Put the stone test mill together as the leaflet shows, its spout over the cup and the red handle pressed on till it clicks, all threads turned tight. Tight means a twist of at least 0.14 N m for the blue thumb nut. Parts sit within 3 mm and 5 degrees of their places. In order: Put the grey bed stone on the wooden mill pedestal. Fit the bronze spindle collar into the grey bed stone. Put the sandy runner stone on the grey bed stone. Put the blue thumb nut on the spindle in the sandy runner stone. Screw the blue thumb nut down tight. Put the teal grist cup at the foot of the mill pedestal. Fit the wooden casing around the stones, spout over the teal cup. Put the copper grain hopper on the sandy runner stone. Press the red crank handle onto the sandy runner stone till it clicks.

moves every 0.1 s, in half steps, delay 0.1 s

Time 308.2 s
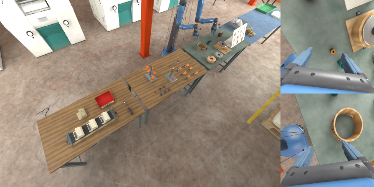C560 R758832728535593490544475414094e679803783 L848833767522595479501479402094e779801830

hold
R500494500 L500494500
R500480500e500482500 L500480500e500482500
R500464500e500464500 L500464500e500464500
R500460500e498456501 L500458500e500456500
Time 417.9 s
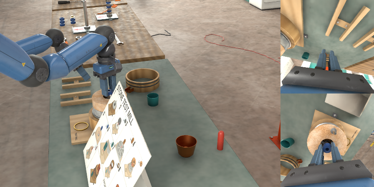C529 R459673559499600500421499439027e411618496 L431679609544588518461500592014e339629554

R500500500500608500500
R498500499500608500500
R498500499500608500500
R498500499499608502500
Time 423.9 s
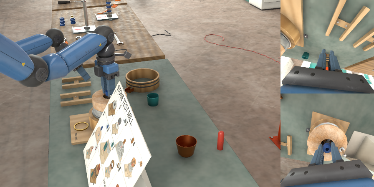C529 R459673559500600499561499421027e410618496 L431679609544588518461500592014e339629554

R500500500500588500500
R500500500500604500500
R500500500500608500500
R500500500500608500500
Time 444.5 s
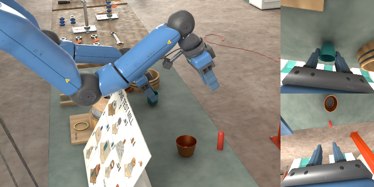C529 R546637500543589513471500596035e453622472 L503699598547588507486499599050e403623570

L424454488501504498500
L410458488501504498500
L403466490500506500500
L402472493499506502500
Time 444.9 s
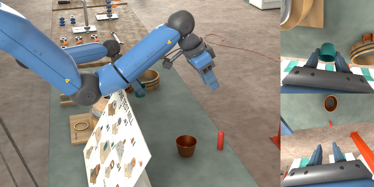C529 R546637500543589513471500596035e453622472 L487689596548587506489499599050e384634565

L399478497498506501500
L398482501500506500500
L398486499500506500500
L397488494500504500500
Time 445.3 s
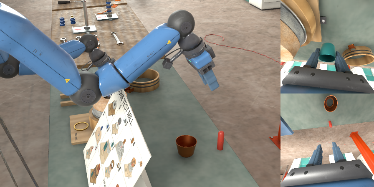C529 R546637500543589513471500596035e453622472 L465684595548587504494499600050e365640559

L402488477500504500500
L410486458500506500500
L427484436500506500500
L443482418500506500500
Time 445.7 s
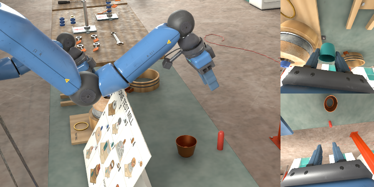C529 R546637500543589513471500596035e453622472 L444681590549587502498499600050e346641550

L459484406
L469492403498506501500
L476508405498506501500
L483524409498506499500
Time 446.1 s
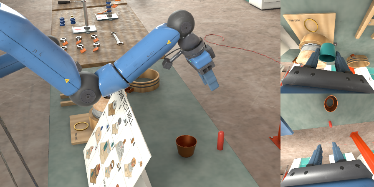C529 R546637500543589513471500596035e453622472 L434678570548588500502499600050e330639546

L491548426500506500500
L495570448500506500500
L496574472
L497566489498502499500
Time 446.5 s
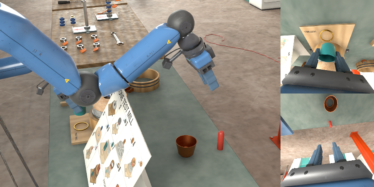C529 R546637500543589513471500596035e453622472 L431688554548588498506499600050e323637552

L499542496
hold
hold
hold
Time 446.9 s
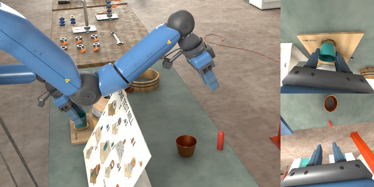C529 R546637500543589513471500596035e453622472 L431697552548588497507500600050e323637552

hold
hold
L500506500
L500514500501500498500
L500516500
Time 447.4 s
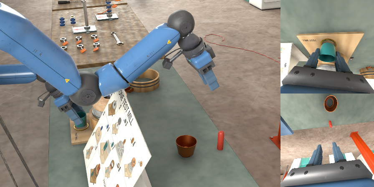C529 R546637500543589513471500596035e453622472 L431698553548588497507500600050e323637552

L498516499
L500508500
hold
hold
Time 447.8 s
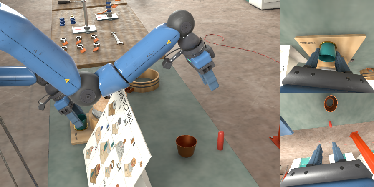C529 R546637500543589513471500596035e453622472 L431700552549587497507499600050e323637552

L498504501499500502513
hold
hold
L498504499502500501500
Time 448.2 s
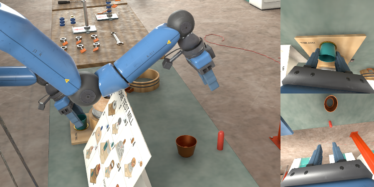C529 R546637500543589513471500596035e453622472 L431700553549587497507500600051e323637552

L500502500
hold
hold
hold
L487476500
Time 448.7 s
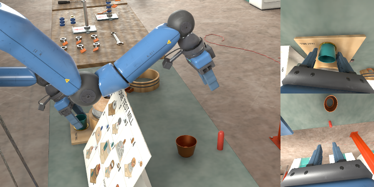C529 R546637500543589513471500596035e453622472 L431701553549587498507499600063e323637552

L474454503
L471448506500498500500
L477452514499494502483
L493458544497486503500
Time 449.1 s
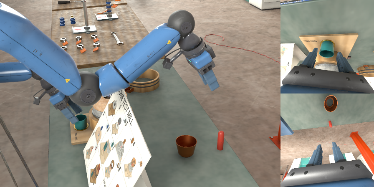C529 R546637500543589513471500596035e453622472 L427693553549587498506499600063e318635552

L509466576496478505500
L524474595498472506500
L536484603498470506500
L549494602498470506500
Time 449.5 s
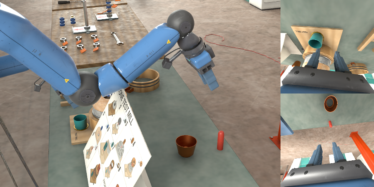C529 R546637500543589513471500596035e453622472 L428685568546589503491501600046e323637546

L558500599498470506500
L567508591498468506500
L573516583500468506500
L578518575498470506500
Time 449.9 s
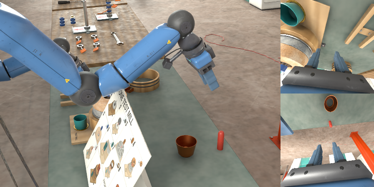C529 R546637500543589513471500596035e453622472 L440685589540591511468502595046e344641550

L580516574498470506500
L578514575499468504500
L575512579499468504500
L571516582499470504500
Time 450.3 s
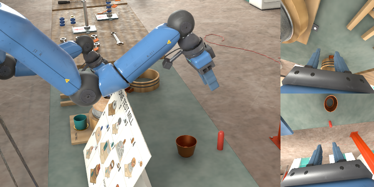C529 R546637500543589513471500596035e453622472 L457689606533593519446502584046e366640560

L568522579499470504500
L552534564499474504500
L534540546499480502500
L516528522500488500500
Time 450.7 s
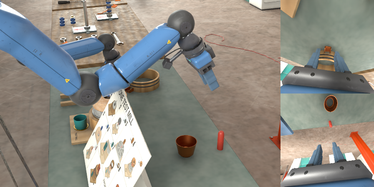C529 R546637500543589513471500596035e453622472 L472695623525594524429501571046e387632572

hold
L499500498
hold
L500504500
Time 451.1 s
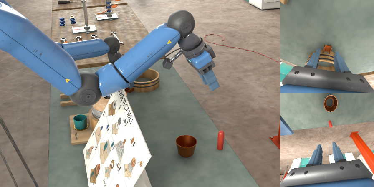C529 R546637500543589513471500596035e453622472 L474698626523594525425501567046e391629574

L507522506
L512538510502500501500
L510536509
L507526506
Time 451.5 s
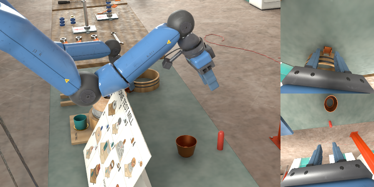C529 R546637500543589513471500596035e453622472 L475703627523594526425500567046e393628576

L503512505
hold
L498498499
L499498498500500500460
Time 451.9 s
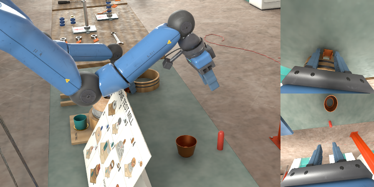C529 R546637500543589513471500596035e453622472 L476707628523594526425500567046e396626577

L500500500500500500460
L500500500500500500460
hold
L500498500500500500460
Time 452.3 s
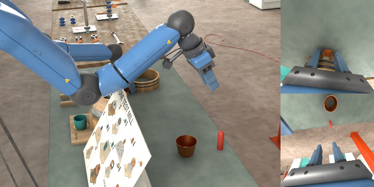C529 R546637500543589513471500596035e453622472 L476707628523594526425500567042e396626577

L500498500500500500472
hold
hold
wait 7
L497474495500504500500
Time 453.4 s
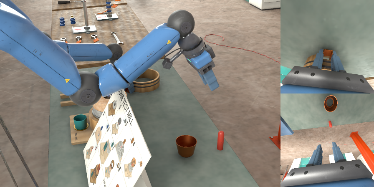C529 R546637500543589513471500596035e453622472 L476707628523594526425500567028e396626577

L495448488500506500500
L484432468501510498500
L471426445501516498500
L462426432502520501500
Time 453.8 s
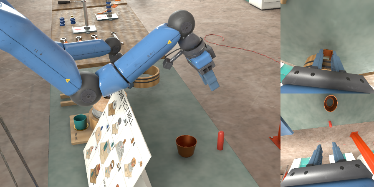C529 R546637501543589513471500596035e453622472 L475697625524594524429500570028e390630573

L460428425502520501500
L458432423500520500500
L459436421500520500500
L459438421500520500500
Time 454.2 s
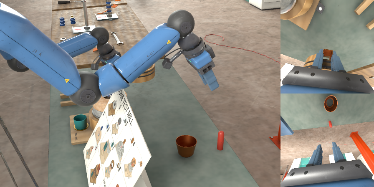C529 R546637500543589513471500596035e453622472 L465680607528594520442500581028e374638563

L457440420500520500500
L456442418500520500500
L455448413500520500500
L452456410500520500500
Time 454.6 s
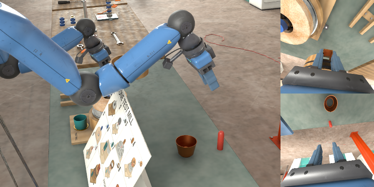C529 R546637500543589513471500596035e453622472 L456668591530594516453500588028e367640558

L450462410498520499500
L449472405498520499500
L449482405500520500500
L452494410501520498500
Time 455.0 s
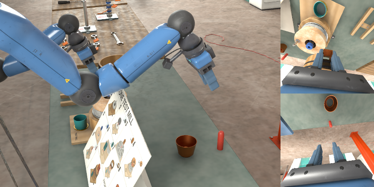C529 R546637500543589513471500596035e453622472 L445660571532594511467500594028e356641554

L457508420499518498500
L470524447498512499500
L487534475500506500500
L497546491
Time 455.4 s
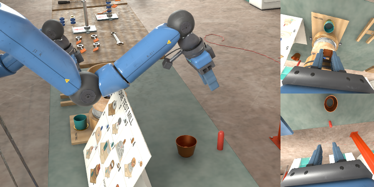C529 R546637500543589513471500596035e453622472 L436661555534594507479500598028e345641553

L501548498
L500530500
hold
L498498499
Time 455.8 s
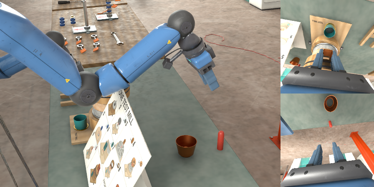C529 R546637500543589513471500596035e453622472 L436670554533594507480500598028e341641553

hold
L500500500
L500508500500500494500
L500520500500500492500
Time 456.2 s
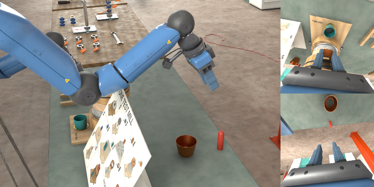C529 R546637500543589513471500596035e453622472 L436670554533594507480500598028e341641553

L500534500
L501544498
L499550498
L498550499
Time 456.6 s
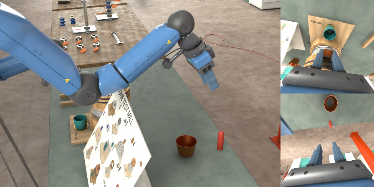C529 R546637500543589513471500596035e453622472 L436679554536593507480500598028e336640553

L500542500
L500534500
L500528500
L500520500
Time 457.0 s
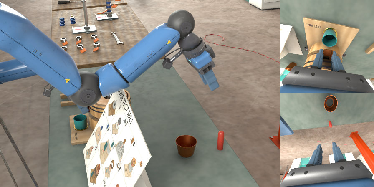C529 R546637500543589513471500596035e453622472 L436689554536593507480500598028e335640554

hold
L498500499
hold
hold
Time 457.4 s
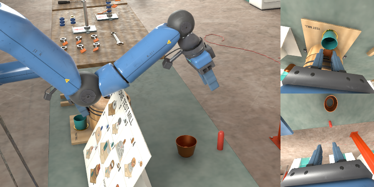C529 R546637500543589513471500596035e453622472 L436690554536593507480500598028e335640554

L500500500500500500512
hold
hold
hold
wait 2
